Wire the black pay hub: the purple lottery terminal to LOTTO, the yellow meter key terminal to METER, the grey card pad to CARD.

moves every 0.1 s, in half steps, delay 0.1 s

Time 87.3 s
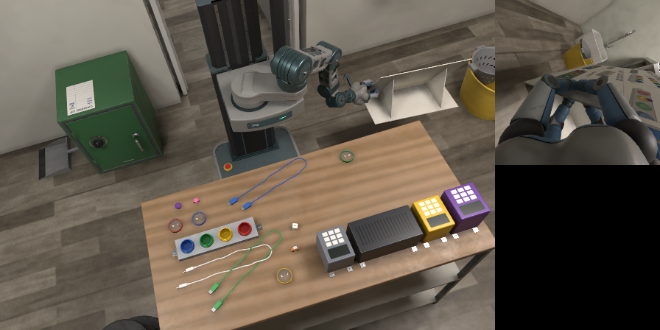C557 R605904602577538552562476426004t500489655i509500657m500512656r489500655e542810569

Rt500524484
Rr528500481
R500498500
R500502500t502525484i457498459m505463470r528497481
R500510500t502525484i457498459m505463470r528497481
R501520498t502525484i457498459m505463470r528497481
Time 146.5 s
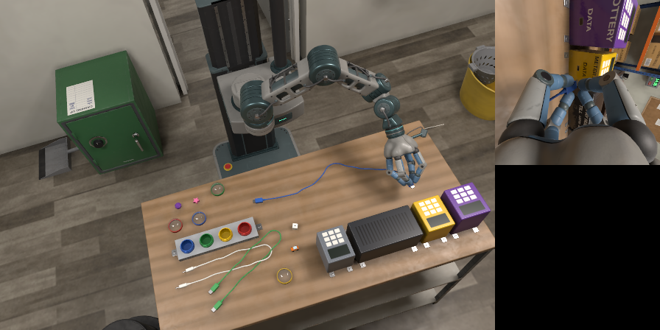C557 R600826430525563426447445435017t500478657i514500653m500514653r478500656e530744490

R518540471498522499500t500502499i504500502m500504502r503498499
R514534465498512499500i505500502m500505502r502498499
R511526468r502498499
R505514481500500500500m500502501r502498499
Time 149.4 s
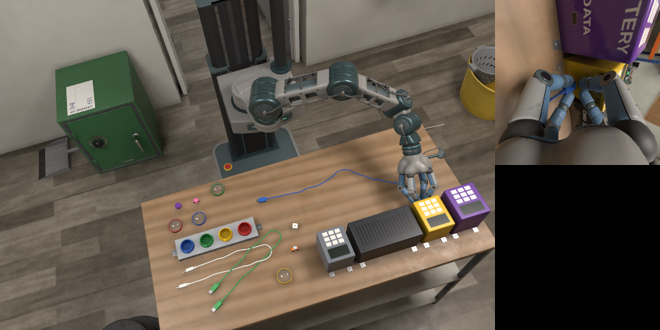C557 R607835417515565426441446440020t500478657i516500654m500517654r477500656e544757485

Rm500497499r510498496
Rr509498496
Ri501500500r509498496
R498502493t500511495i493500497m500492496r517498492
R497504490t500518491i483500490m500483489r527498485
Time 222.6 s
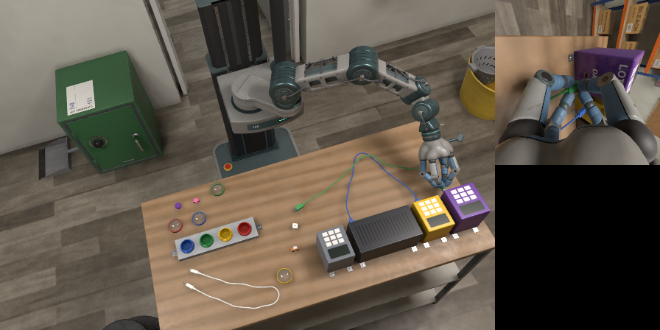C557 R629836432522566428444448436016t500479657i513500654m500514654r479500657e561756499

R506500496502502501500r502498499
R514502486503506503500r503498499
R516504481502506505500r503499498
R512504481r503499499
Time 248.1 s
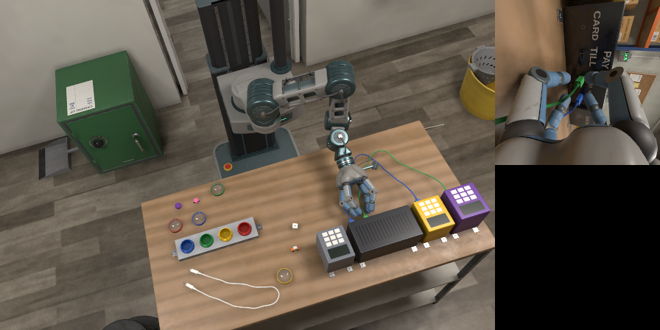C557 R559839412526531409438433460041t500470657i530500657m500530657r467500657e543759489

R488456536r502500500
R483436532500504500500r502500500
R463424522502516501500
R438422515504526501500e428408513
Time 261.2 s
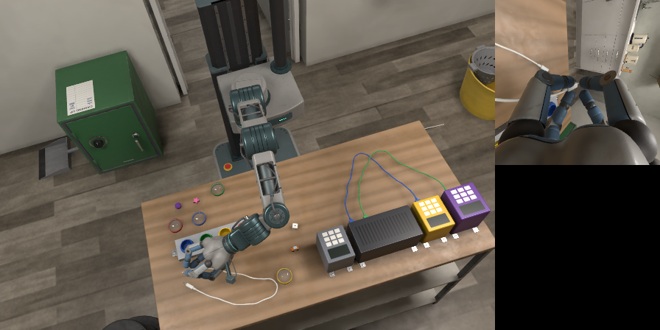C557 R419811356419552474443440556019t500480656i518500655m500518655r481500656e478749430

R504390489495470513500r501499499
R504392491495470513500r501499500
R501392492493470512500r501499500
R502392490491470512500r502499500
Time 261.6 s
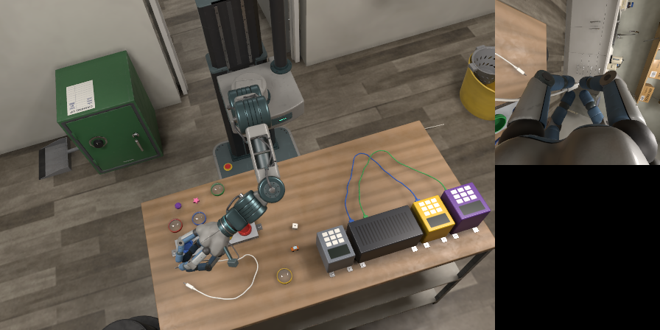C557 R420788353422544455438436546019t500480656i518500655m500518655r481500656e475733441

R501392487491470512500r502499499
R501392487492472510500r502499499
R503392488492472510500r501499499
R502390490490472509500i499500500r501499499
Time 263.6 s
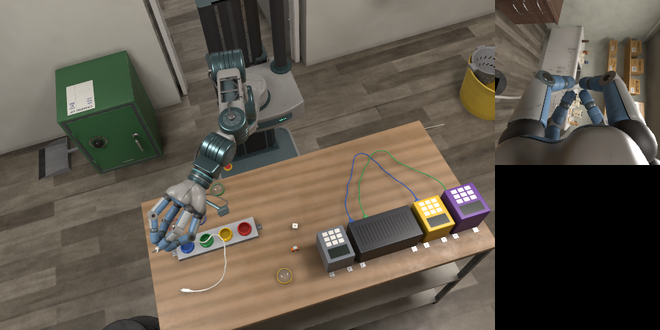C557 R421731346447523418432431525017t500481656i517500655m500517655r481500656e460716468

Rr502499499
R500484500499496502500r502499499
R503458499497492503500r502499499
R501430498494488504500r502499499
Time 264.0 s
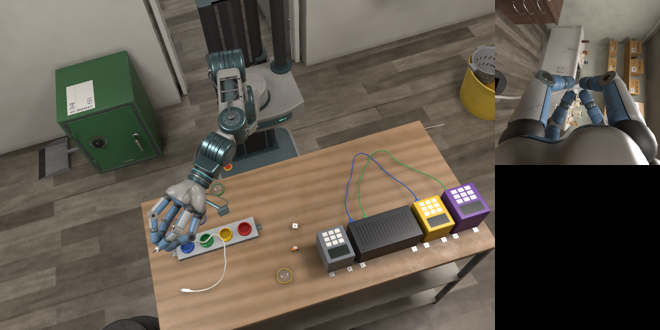C557 R421730346448522417432431524017t500481656i517500655m500517655r481500656e460716469

R501410496492486505500r502499499
R501398496489482506500r502499499
R503394497487480506500r502499499
R501394496485478505500i499500500m500499500r503499499
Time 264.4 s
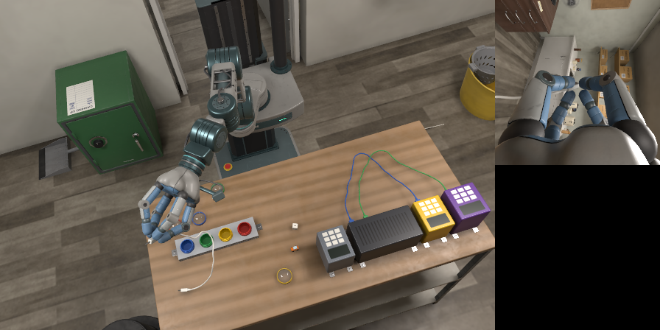C557 R422712345456516412432430521017t500481656i517500655m500517655r481500656e457715471

R501394496485478505500r502499499
R500396496485478505500r503498499
R501396496485478505500t500502499i498500499m500498499r504498498
R502404494488482504500t500503499i497500499m500497499r506498498
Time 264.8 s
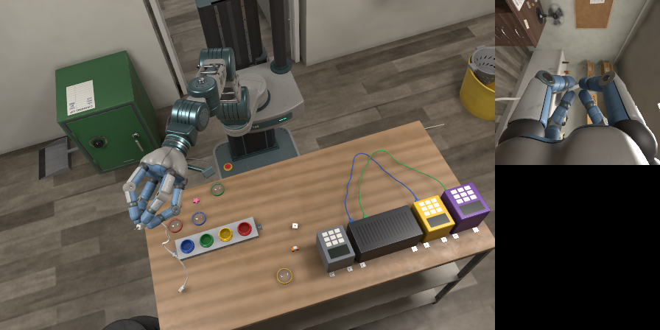C557 R423690344470505405431429518016t500481656i516500655m500516655r481500656e452715471

R502420494490486503500r506498497
R502434494493488502500t500504499i497500499m500497499r507498497
R504444501493490502500t500505498i497500498m500497498r508498496
R518466515496490500500r507498497
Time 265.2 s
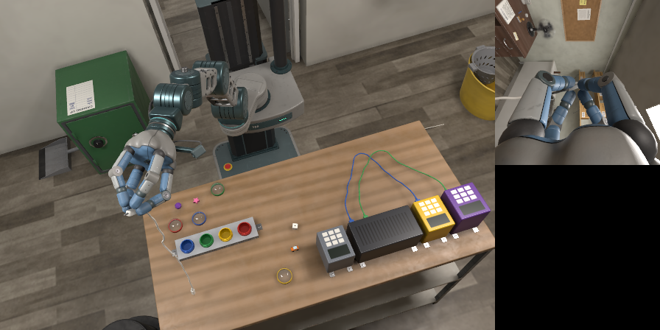C557 R424672343480499402431429515013t500481656i513500654m500513654r482500656e446719461

R531484529497490501500t500506498i497500499m500497499r508498497
R539494539497490501500r508498497e518470565
R539498539498492499500r508498497e518476565
R543502534500492500500t500504498i499500500m500499500r506498497e512482556
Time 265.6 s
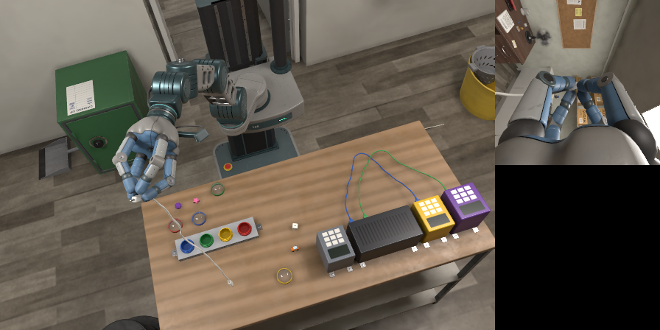C557 R429668348487496401431429512011t500482657i512500654m500512653r483500656e446717466

R539500537500490500500t500502499i503500501m500503501r502498499e507486552
R545500545500488500500r502498499
R555500552500486500500t500502499i503500501m500503501r502498499
R567500560500484500500i501500501m500501501r503498499
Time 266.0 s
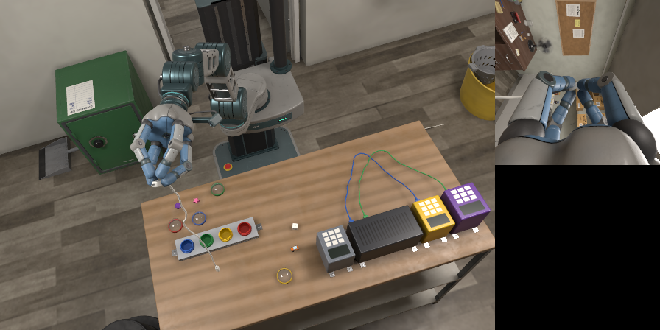C557 R438668356494496400430429507013t500481657i514500654m500513654r482500657e449714478

R570500568500484500500t500503499i499500500m500499500r505498498
R577500571500482500500t500504498i498500499m500498499r506498497
R579500572502482501500i497500498m500497498r507498496
R577500571502482501500t500505497i496500498m500496498r508498496
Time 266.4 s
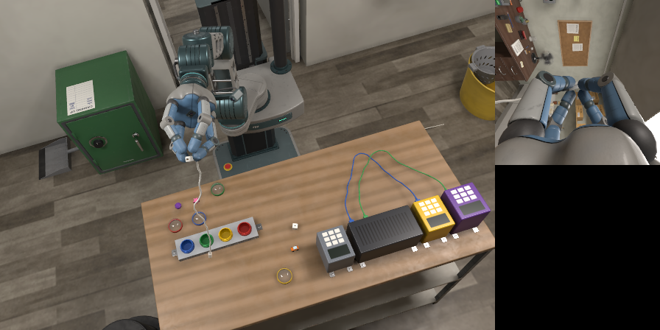C557 R453668369505495400429429500013t500481657i514500655m500514655r482500657e451713493

R577500571502480501500r508498496
R577500571501480498500r508498497
R576500570501482498500r508498496
R577500571500482500500r508498496
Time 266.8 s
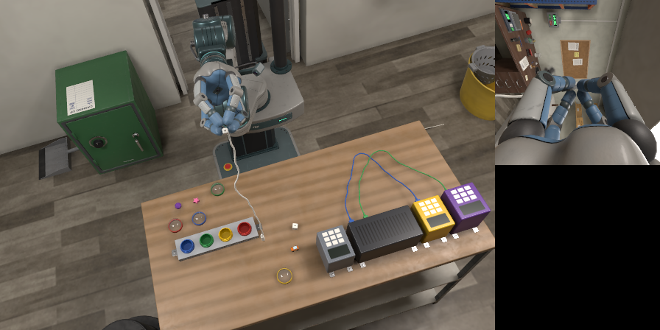C557 R470668385519495402430429490011t500482656i512500654m500512654r483500656e452715506

R574500568500482500500r508498496
R558500555502486501500r507497496
R544500541502488501500r507497496
R538500534500490500500r507497497
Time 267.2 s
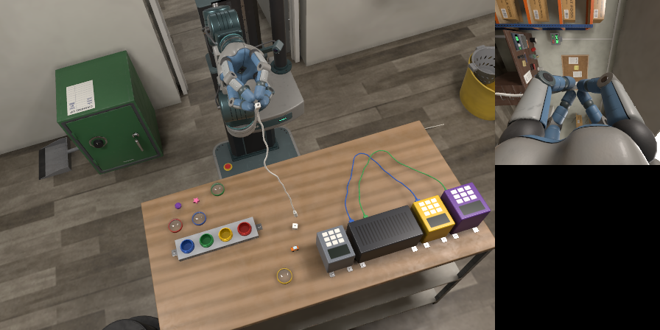C557 R485668399530495405431429482011t500482656i512500654m500511654r483500656e453718514

R540500535500490500500t500503500i501500501m500502501r504498499
R550500543500488500500t500501500i504500502m500504502r501498500
R553508546500488500500t500502500r501498500
R533542532504492501500r502498499
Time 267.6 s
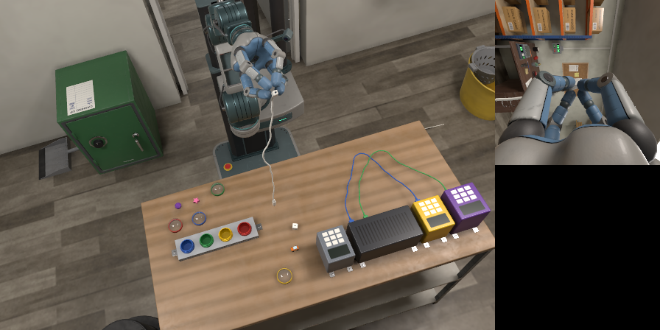C557 R494668406537495407433429477013t500481657i513500655m500513654r482500657e453720517

R513578511505496504500r502498499
R507600503507498505500r502498499
R517606505509498504500r503498499
R538602513511498504500r503498499
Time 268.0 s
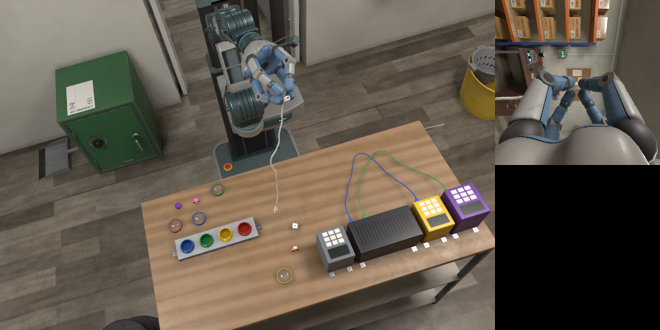C557 R499682411541498409435429473015t500481657i515500655m500515655r481500657e452726525

R551596518511498504500t500503498i499500499m500499499r505498498
R566586524511498504500t500504498i498500499m500498499r506498497
R575578529511498504500i497500499m500497499r507498497
R580574531510498506500t500504498i496500498m500496498r508498496
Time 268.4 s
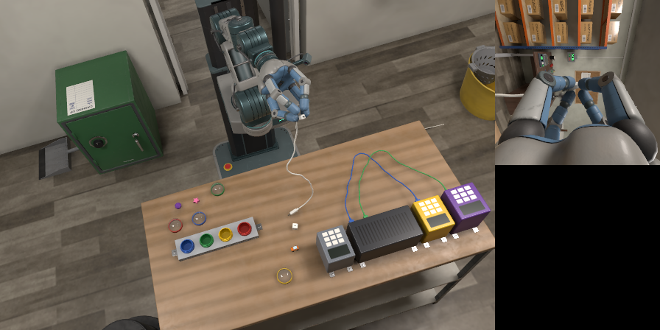C557 R509702414542505409437429467014t500482656i515500655m500514655r481500657e456732532

R579570529510498506500t500505498i496500498m500496498r509498496
R570560525509498504500t500503499i501500500m500501500r505498498
R554548521t500501500i504500502m500504502r501498500
R530528512504500501500r501498500
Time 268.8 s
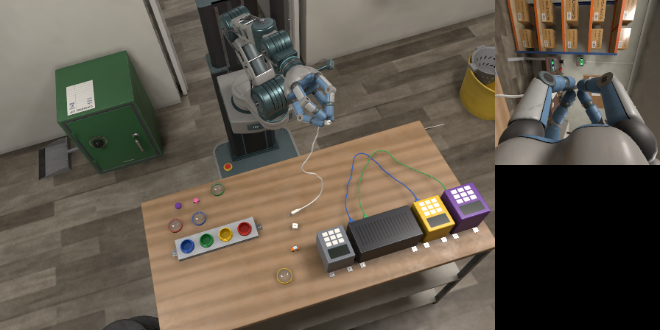C557 R525717420543513411440430461011t500482657i512500654m500512654r482500656e462734537

Rt500502499r502498499
Rr503498499
R498498499r503498499
Rr503498499
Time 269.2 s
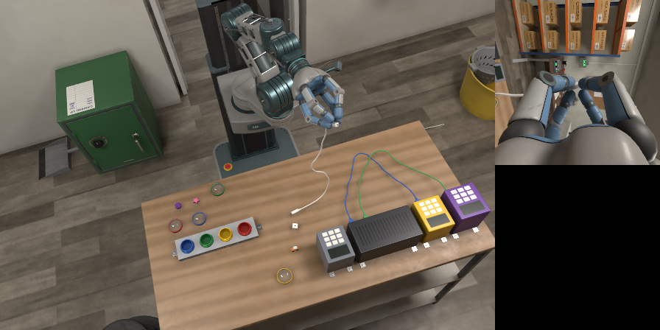C557 R528721422543514411441430460015t500481657i516500655m500515655r481500657e464734538

Rr503498499
Rr503498498
R500498500r503498498
Rr503498498
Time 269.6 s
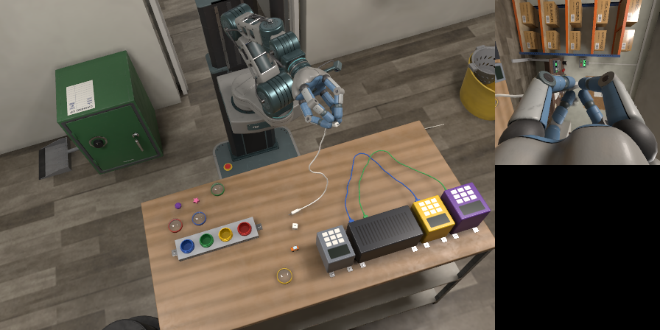C557 R528721422543514411441430460015t500481657i516500656m500515655r481500657e464734538

Rr503498499
Rr503498499
Rr503498499
Rr503498499
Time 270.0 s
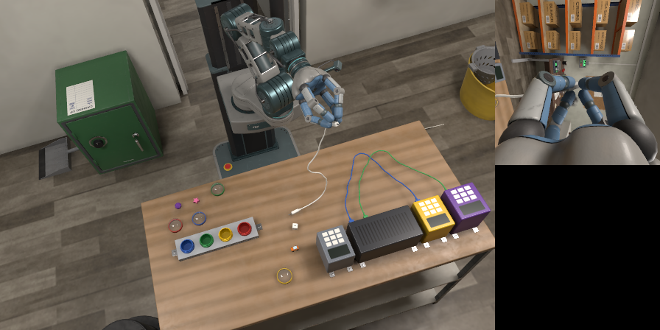C557 R529720422543514411441430460015t500481657i516500656m500515655r481500657e464734538

R515510506502498501500r503498499
R539528515504494501500r503498499
R563544525507490505500r503498499
R578554531509486505500r503498498
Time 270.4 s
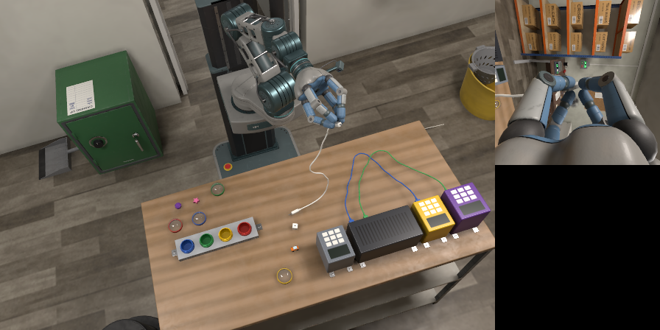C557 R532723423545516412442430458015t500481657i516500656m500515656r481500657e465733538

R586562532510484506500r503498498
R588562532512484507500r503498499
R586564532513482510500r503498499
R585566529513480510500r503498499
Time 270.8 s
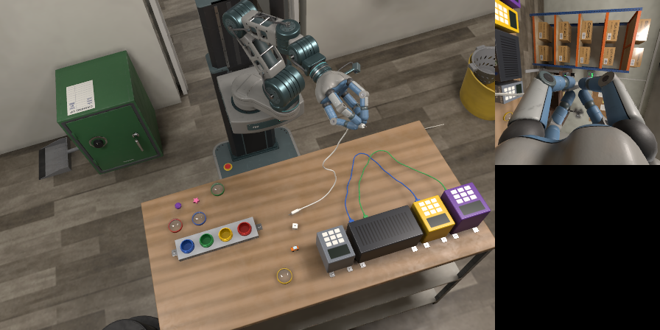C557 R550735430553524418450431448015t500481657i516500656m500515656r481500657e467729535

R584572522513480510500r503498499
R580578516513480510500i499500499r504498498
R573584505512480509500i498500499m500498499r505498498
R563590492511480511500t500503499i497500499m500497499r507498497
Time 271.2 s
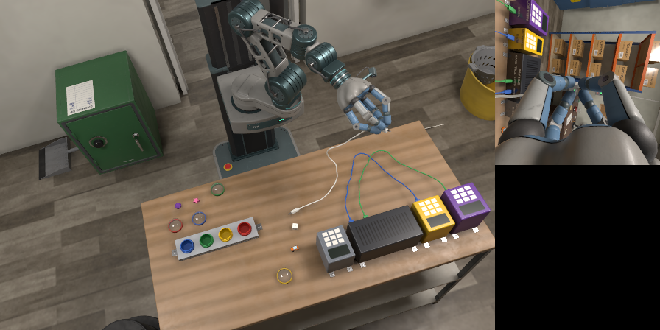C557 R568751435561536429463434435015t500481657i515500655m500515656r481500657e473722528

R555596481513478511500t500504498i497500499m500496498r507498497
R547598473513478511500t500505498i497500498r508498496
R536598463511480511500i497500498m500497498r509498496
R528598455508480512500r508498496
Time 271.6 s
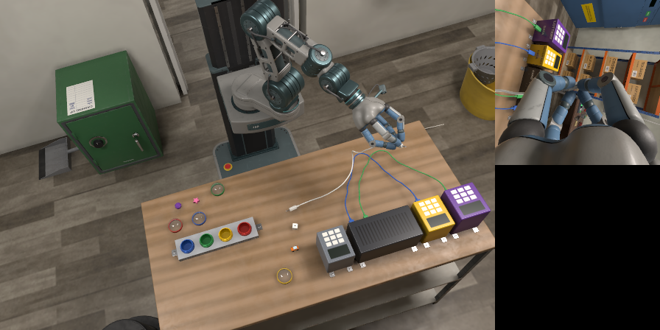C557 R580771432567546442479437425012t500482657i512500654m500512654r482500656e485715514

R522600449508482512500r508498496
R521600446508482512500r508498496
R519596447507484509500t500505497r508498496
R517590451505486508500r508498496
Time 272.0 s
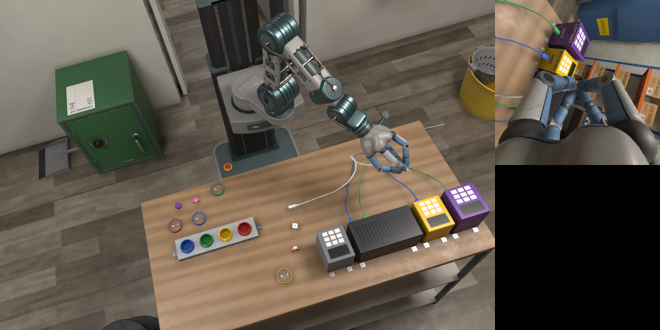C557 R586792423569556454494441419011t500482657i512500653m500512653r483500656e498713492

R514576458504490506500r508498496
R511560466r508498496
R506538479r508498496
R500516489r507497496
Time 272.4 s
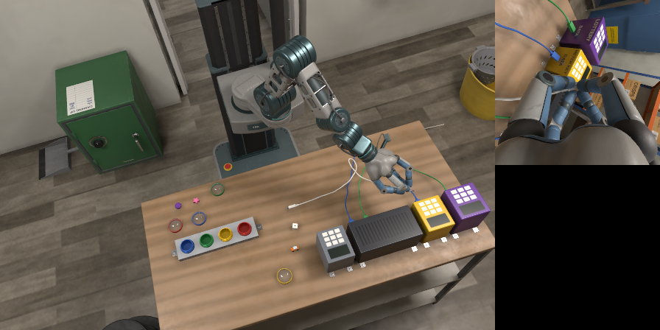C557 R590809415570561461503444417011t500482656i512500653m500512653r483500656e508719475

Rt500504499i500500501m500499500r506498498
Rt500502500i503500502m500503502r502498500
R500498500i504500502m500504502r501498500
Rr502498499
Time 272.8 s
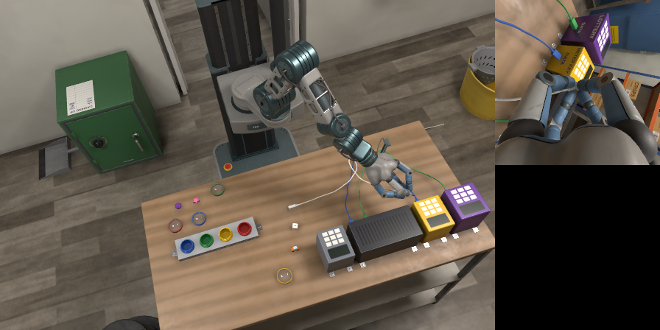C557 R590811413570560461503444417012t500481657i513500654m500513654r482500657e509720473

Rr502498499
Rr502498499
R500498500r503498499
Rr503498499
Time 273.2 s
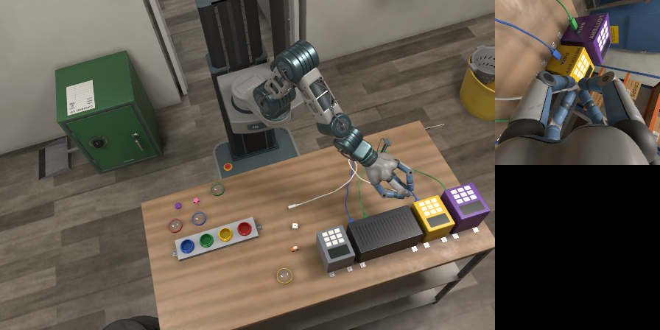C557 R590811414570560461503444417015t500481657i515500655m500515655r481500657e509720473

Rr503498499
Rr503498499
Rr503498499
R503502499r503498499
R514510492r503498499
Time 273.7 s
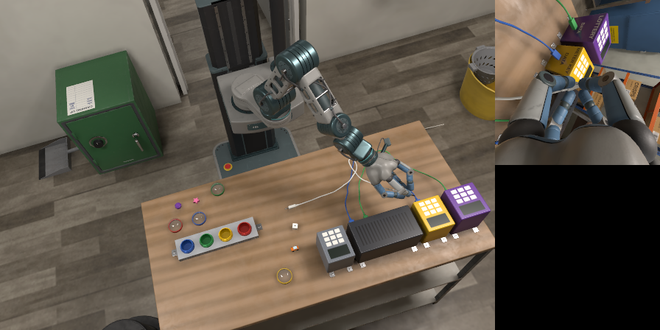C557 R590811414570560461503444417015t500481657i515500655m500515655r481500657e509720473

R525518486r503498498
R531520482r503498498
R528518483r503498499
R522516487r503498499
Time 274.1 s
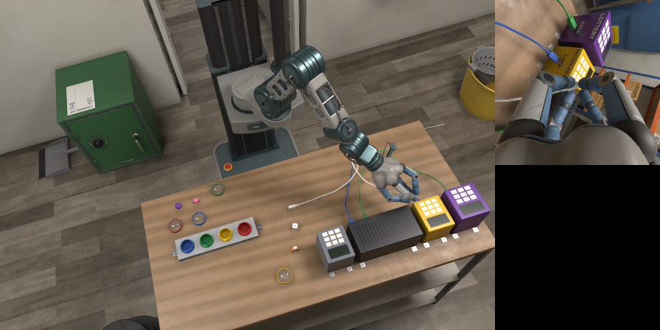C557 R595814411570560461503444417015t500481657i515500655m500515655r481500657e513723470

R516514491r503498499
R508510495t500502499r503498499
R503508497r503498499
R503508499r503498499
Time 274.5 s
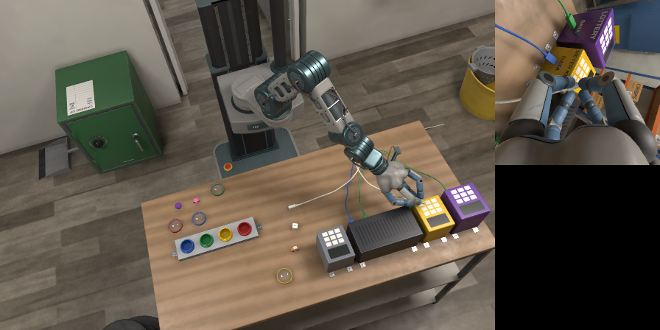C557 R598817409570560461503444417015t500481657i515500655m500515655r481500657e516726468

R505506498r503498498
Rr503498498
Rr503498499
Ri498500499m500498499r504498498
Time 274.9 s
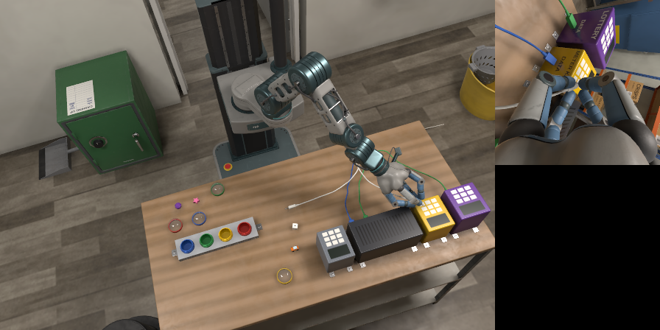C557 R599818409570560461503444417015t500482657i515500655m500515655r482500656e517726467

Rt500503499i497500499m500497499r505498498
Rt500504498i496500498m500496498r507498497
R500502500r506498497
R501506498i499500500m500499500r505498498
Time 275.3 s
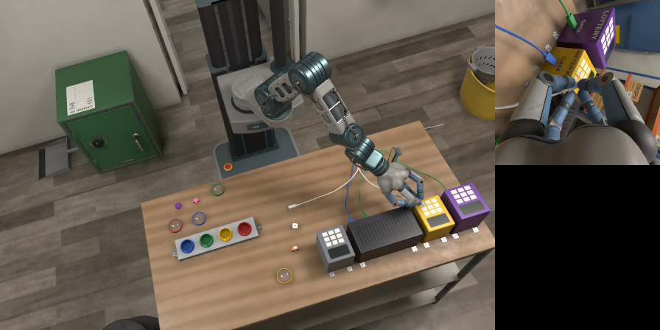C557 R599818409570560461503444417012t500482656i513500654m500513654r482500656e517726467

R501508498t500501499i503500501m500503501r502498499
R501510498r502498499
Ri502500501m500502501r502498500
Rt500502500r502498500
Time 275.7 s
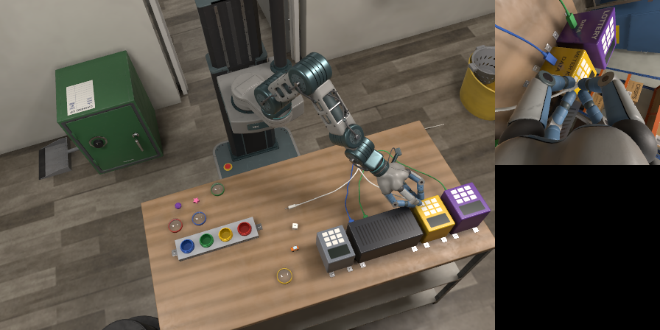C557 R599818408570560461502443418015t500481656i515500655m500515655r483500655e517727467

Rr501498500
Rr501498500
Rr500498500
Rr500498501
Rr500498501
Rt500504498i498500499m500497499r502497499
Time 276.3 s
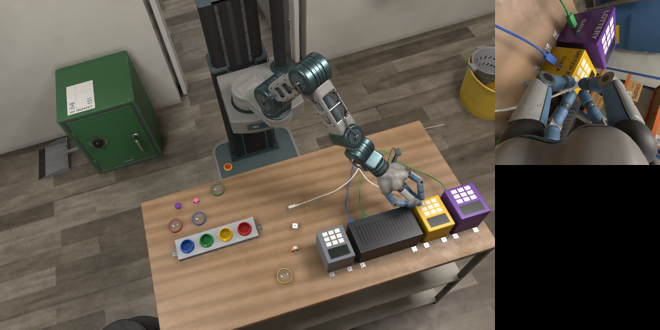C557 R599818408570560461502443418015t500481657i515500655m500515655r483500656e517727467

Rt501506497i495500497m500495497r505497497
Rr505497497
Rr505497498
R500506500r505497498
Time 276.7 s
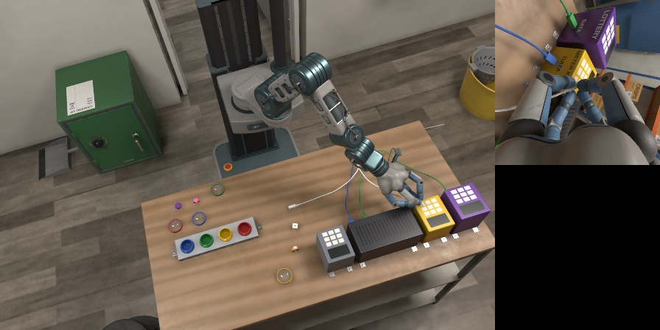C557 R599819408570560461502443418011t500482656i512500653m500511653r484500655e518727467

R500504500r505497499
R500502500r505497499
R500494500r505497499
R498488506r505497498
R493486529500504500500r506497497
